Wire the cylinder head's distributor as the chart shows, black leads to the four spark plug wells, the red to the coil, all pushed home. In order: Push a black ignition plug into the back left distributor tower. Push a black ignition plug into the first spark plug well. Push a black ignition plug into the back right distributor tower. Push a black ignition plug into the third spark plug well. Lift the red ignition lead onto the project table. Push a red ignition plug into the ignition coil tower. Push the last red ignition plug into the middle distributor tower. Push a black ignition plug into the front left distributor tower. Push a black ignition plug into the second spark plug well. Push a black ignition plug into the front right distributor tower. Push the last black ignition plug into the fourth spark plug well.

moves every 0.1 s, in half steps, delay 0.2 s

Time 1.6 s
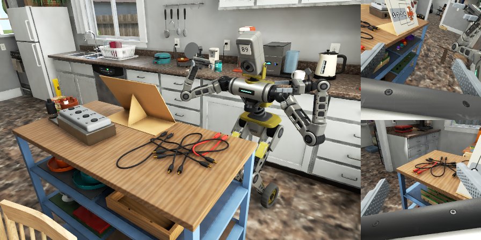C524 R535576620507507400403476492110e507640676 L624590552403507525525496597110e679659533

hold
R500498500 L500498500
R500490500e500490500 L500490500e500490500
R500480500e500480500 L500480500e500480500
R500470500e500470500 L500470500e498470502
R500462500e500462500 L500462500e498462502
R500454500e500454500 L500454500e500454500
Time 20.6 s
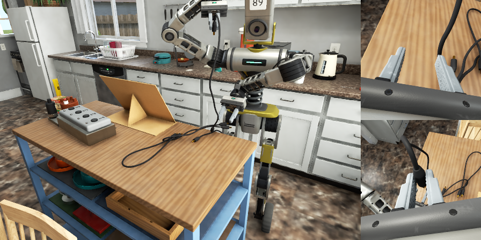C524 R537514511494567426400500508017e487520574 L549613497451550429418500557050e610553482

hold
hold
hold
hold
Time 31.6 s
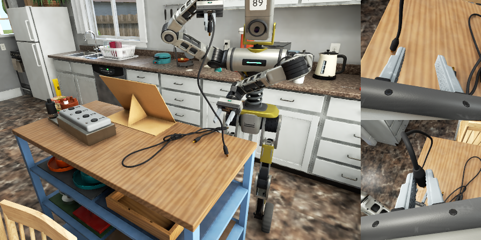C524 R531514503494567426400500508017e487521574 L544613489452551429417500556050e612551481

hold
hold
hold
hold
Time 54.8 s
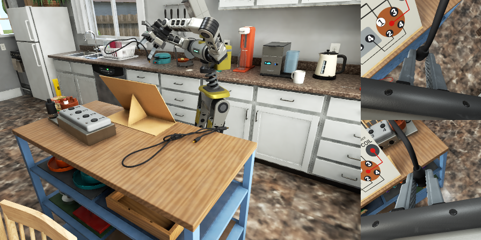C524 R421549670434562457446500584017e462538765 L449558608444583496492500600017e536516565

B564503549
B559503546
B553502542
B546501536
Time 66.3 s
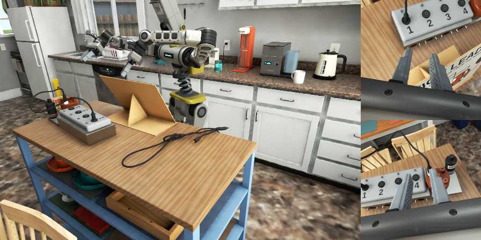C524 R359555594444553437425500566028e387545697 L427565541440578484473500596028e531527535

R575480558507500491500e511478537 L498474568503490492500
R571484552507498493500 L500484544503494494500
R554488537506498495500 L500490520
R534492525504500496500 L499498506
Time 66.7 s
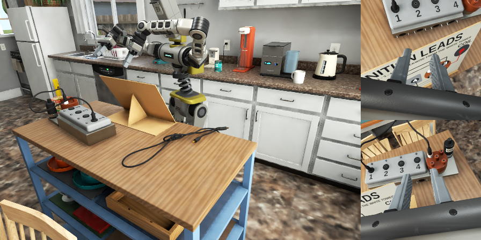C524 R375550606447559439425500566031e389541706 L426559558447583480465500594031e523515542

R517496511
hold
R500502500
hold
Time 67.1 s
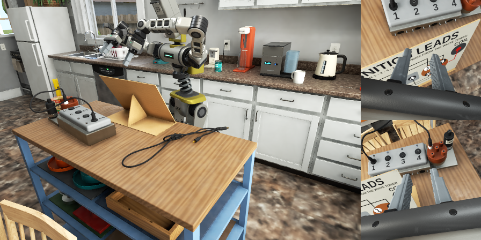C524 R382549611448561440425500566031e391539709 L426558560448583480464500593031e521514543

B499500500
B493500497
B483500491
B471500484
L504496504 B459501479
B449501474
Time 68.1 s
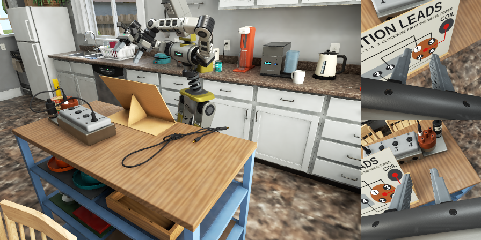C524 R398549634443561445431500572031e415539731 L438558579447583485473500596031e532514555

B438502467
B443502470
B451501474
B460501479
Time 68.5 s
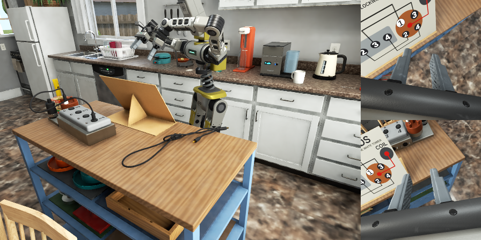C524 R421549660438561451438500579031e447539754 L455558601445583490482500598031e545514567

B470500485
B482500491
hold
B500500505
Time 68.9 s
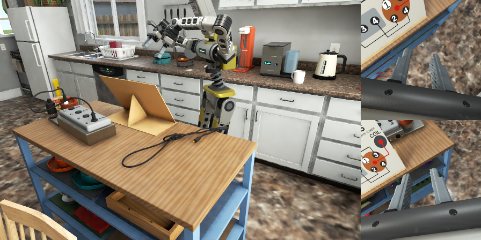C524 R437549675435561455443500582031e469539768 L467558614445583494489500599031e555514574

B501500514
L502500498 B500500523
R504498498 B500500531
B499500539
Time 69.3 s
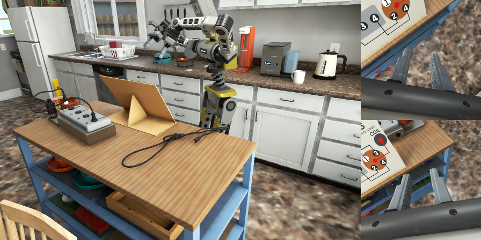C524 R437549674436561454442500582031e469539767 L468558613445583493488500599031e557514575

B499500546
L502500498 B500500553
B500500560
R500500498 B500500566
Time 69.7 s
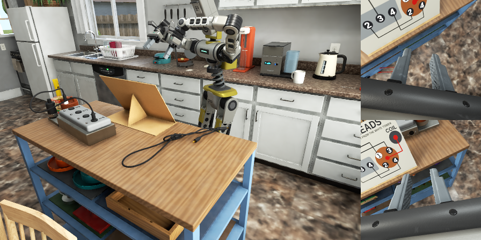C524 R440549659441561448434500575031e461539756 L477558603446583487477500597031e570514574

B500500571
B500500575
B500500578
R502500500 B500500581
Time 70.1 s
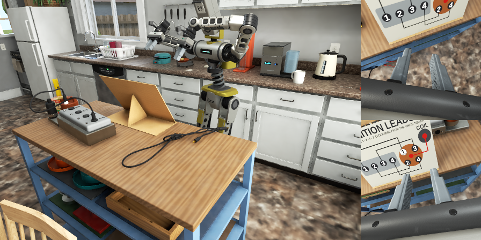C524 R449549632454561436419500558031e447539727 L498558586450583476456499590031e598514579

B500500583
L502500500 B500500583
B500500583
R500500500 B500500582
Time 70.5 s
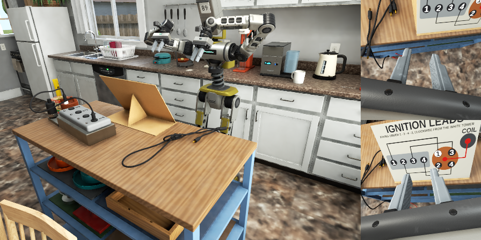C524 R464549609469561428408500540031e442539705 L521558574456583466438499578031e618514587

B500500581
B500500578
B500500574
B500500569
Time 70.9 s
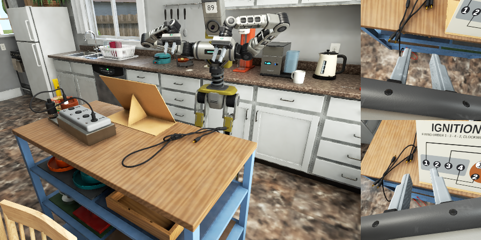C524 R486549587487561422401500516031e442539674 L551558566466583456421499561031e641514603

L498500500 B500500564
B500500558
B500500552
R498500500 B500500545
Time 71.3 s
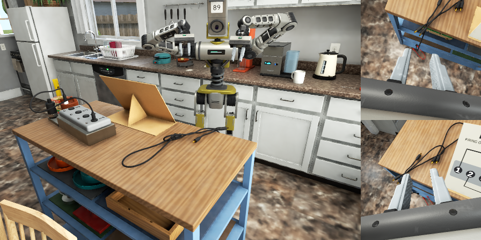C524 R509549572504561421400500495031e447539649 L576558566476583450410499543031e657514620

B500500537
L498500500 B500500528
R498500500 B500500520
B500500512
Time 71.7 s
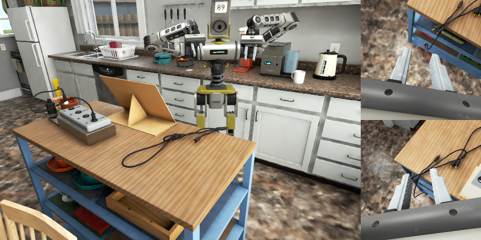C524 R525549566515561422402500482031e453539633 L593558569483583447405499530031e665514634

R498500502 L498500498 B502500503
B509500493
B519500484
R497502494 B531500475
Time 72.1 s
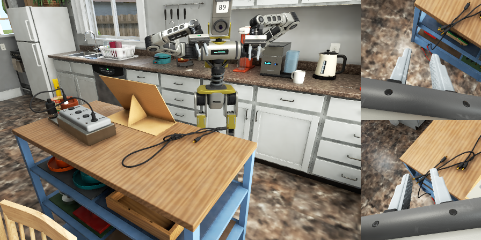C524 R530549564518561423403500478031e455539628 L597558570485583446403499526031e667514637

R497502494 L498502496 B542499467
R498502496 B552498460
B558497454
R498502498 B563497450
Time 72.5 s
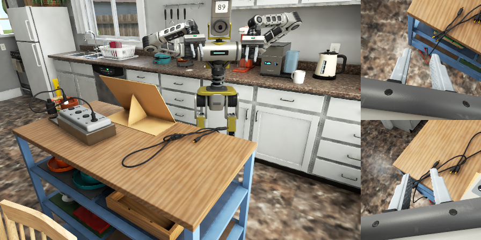C524 R521549555512561422401500484031e451539624 L589558556481583447405499533031e662514618

B566497448
B566497448
B564497449
B560497451
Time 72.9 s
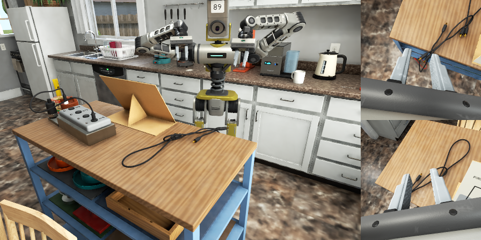C524 R499549537501561421400500499031e441539615 L567558527474583451411500546031e649514578

B555498456
B547498462
B538499470
B527499478
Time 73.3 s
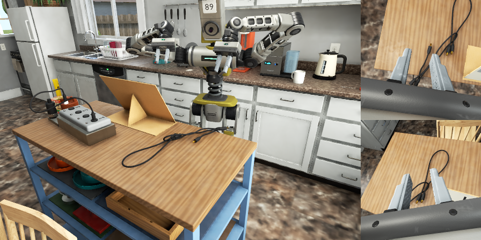C524 R476549521490561422401500513031e429539608 L541558503467583455419500558031e630514541

B516500488
R504498502 L504498502
hold
hold
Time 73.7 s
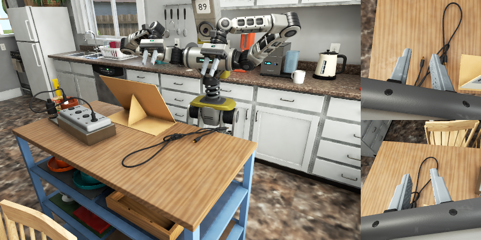C524 R463549515484561423402500520031e423539605 L527558492464583458423500564031e618514525

hold
hold
hold
hold
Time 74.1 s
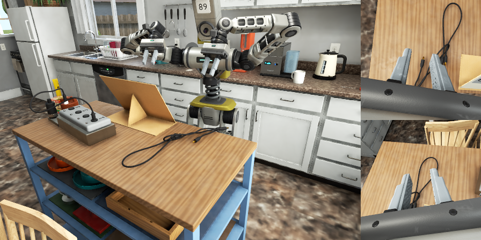C524 R464549515484561423402500520031e423539605 L528558492464583458423500564031e619514525

R514504497504492500500 L510500495500500500505
R530510493508484499500 L521500490500500500512
R555518489514472499500 L540500480
R575526485520458500500 L556500473500500500507
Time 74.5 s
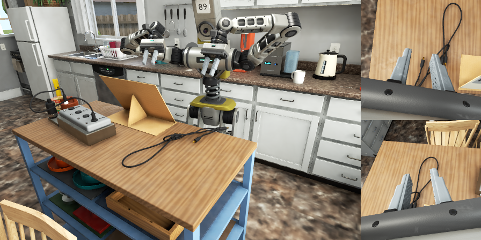C524 R465549515486562423402500518031e423539604 L528558492464583458423500564036e619514525

R591536482526446504500 L571500466
R595544484531436507500 L577500463
R589554488533430511500 L573500465e554536515
R578564491531426515500 L564500470
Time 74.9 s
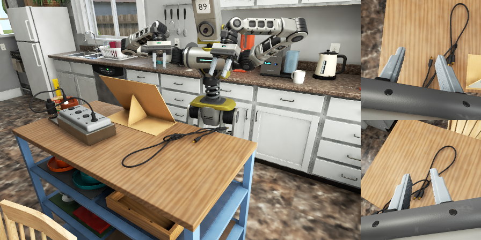C524 R480555512506573432401499489031e426540596 L539558486464583458423499564050e629520526

R564572496530422519500 L544500480
R556578499530422523500 L529500485
R550580498527422530500 L513500493
R546580496521420532500
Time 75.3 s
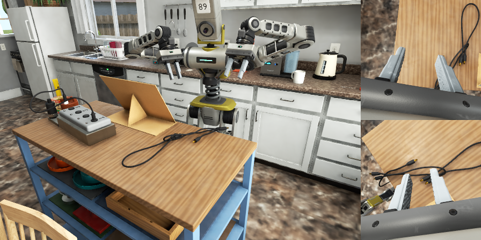C524 R497568511527588461421497439031e434543581 L553558480464583458423499564050e639528528

R544578496515420535500
R542578494511422537500 L500500500498500500500
R541576490505422538500
R539576488499422538500
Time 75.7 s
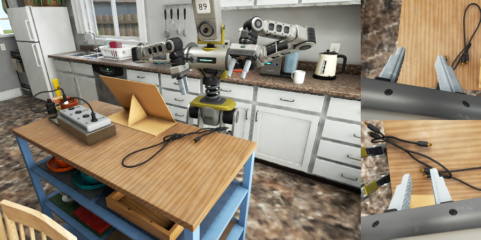C524 R507585510519598491469497405031e448547566 L555558479464583458423500564050e640529529

R539576486493422539500
R539574483489424537500
R535576483487432531500
R527578486488442525500
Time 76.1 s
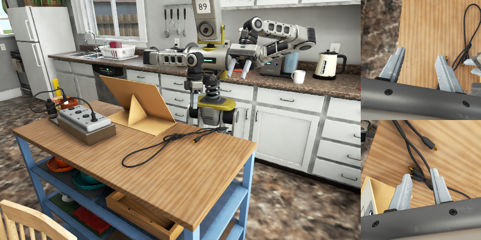C524 R516602508493600496527498404031e464550557 L555558479464583457423500564050e640529529

R517572490490456519500
R509562493491470513500
R504546498495482507500
R502532500496490502500
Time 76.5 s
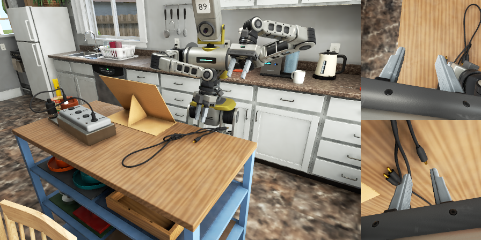C524 R521618505478596481566500425031e473554553 L555558479464583457423500564050e640529529

R500516500
R500504500500500500500
hold
hold
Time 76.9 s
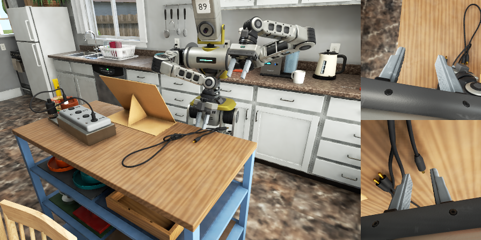C524 R522625504477594476572500431031e474557553 L555558479464583457423500564050e640529529

hold
R498508496 L504498498
R493518495 L508498495
R491530493500496500500 L515500493
R487540489 L521500490
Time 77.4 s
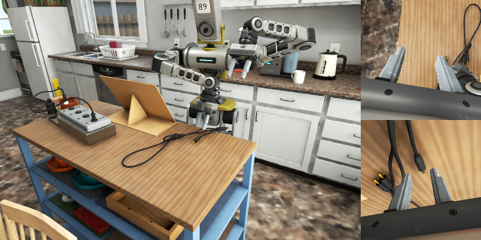C524 R522626504477594476572500431031e474558553 L555558479464583457423500564050e640529529

R485546487502496498500 L527500486e512524499
R487546489502496498500 L533500483
R489538491500496500500 L534502481
R493528493 L533500483
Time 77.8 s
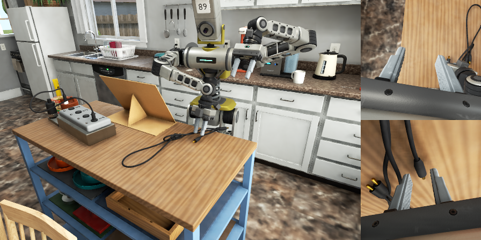C524 R520634502478595476574500432031e473562553 L559558477464583457423500564050e642532529

R496516496500498500500 L533500483
R498510498500500500469 L533500483
R498504498500500500500 L531500483
R500500498 L525500488
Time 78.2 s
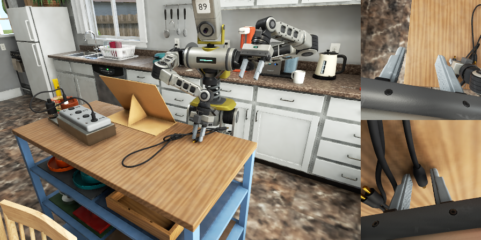C524 R518640500479595476575500434031e473566553 L567558473464583457423500564050e646537530

R497492494502506498500 L517500490
R493478489504512496500 L511500493
R484458481507522491500
R478440474509530487500
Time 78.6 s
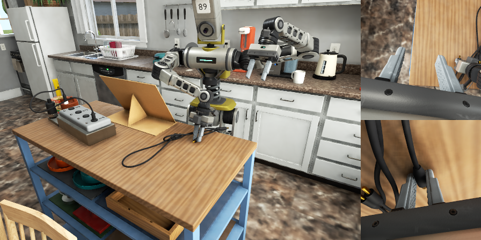C524 R518640500479595477574500433017e474566553 L572558471464583457423500564050e648539531

R475424464511540483500
R472414460512546481500
R474410458512552477500
R474408458510556473500
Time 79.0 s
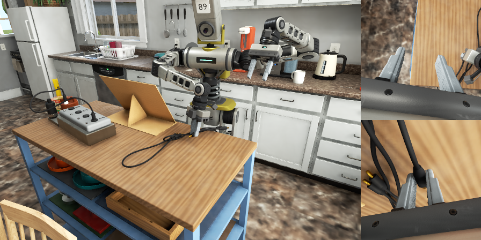C524 R513628494483598487558499418017e473562553 L573558470464583457423500564050e648540531

R477408466505562471500
R480408478503566468500
R487406493499568466500
R491404509497570464500
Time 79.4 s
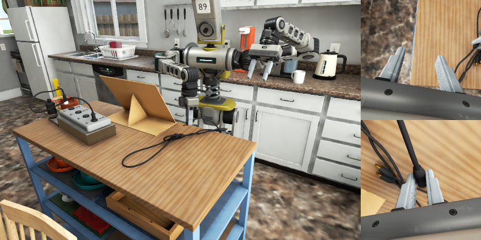C524 R508608486500600498520498402017e477555552 L573558470464583457423500564050e648540531

R496404526493570464500
R499402538489572467500
R500402542483572467500
R498400542479570470500
